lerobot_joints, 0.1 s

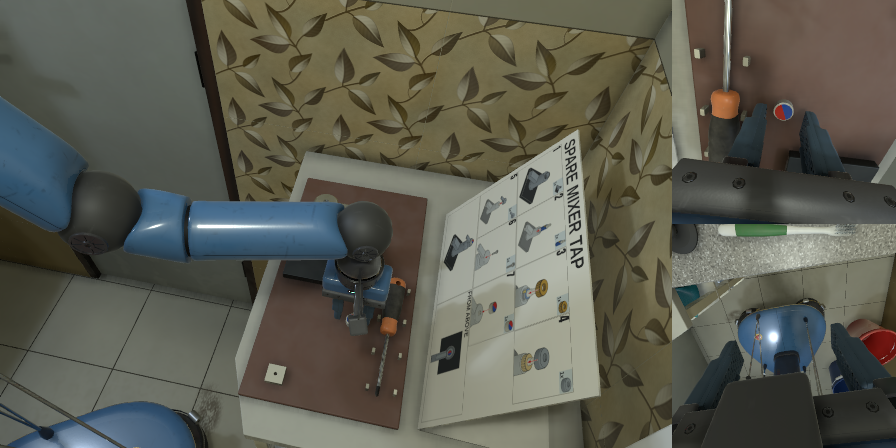R joints -20 9 105 0 -113 20, 454 -81 141, 0 0 -100, 0 -100 0, 94. L joints 11 25 64 0 -89 75, 571 315 44, 0 0 -100, -100 6 0, 36. Torso joints 803. Base. Camera 583 -70 786, -7 60 -80, 99 16 3
{"right_j1.pos": -19.8, "right_j2.pos": 8.6, "right_j3.pos": 104.6, "right_j4.pos": 0.0, "right_j5.pos": -113.2, "right_j6.pos": 19.8, "right_grip.pos": 100, "left_j1.pos": 11.4, "left_j2.pos": 24.5, "left_j3.pos": 64.0, "left_j4.pos": -0.1, "left_j5.pos": -88.7, "left_j6.pos": 74.9, "left_grip.pos": 39, "t1.pos": 803.2, "forward.pos": 0.0, "left.pos": 0.0, "turn_left.pos": 0.0}

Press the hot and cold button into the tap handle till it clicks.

{"right_j1.pos": -19.8, "right_j2.pos": 8.6, "right_j3.pos": 104.5, "right_j4.pos": 0.0, "right_j5.pos": -113.1, "right_j6.pos": 19.8, "right_grip.pos": 100, "left_j1.pos": 11.4, "left_j2.pos": 24.8, "left_j3.pos": 63.3, "left_j4.pos": -0.1, "left_j5.pos": -88.2, "left_j6.pos": 74.9, "left_grip.pos": 39, "t1.pos": 803.2, "forward.pos": -0.1, "left.pos": 0.0, "turn_left.pos": 0.0}
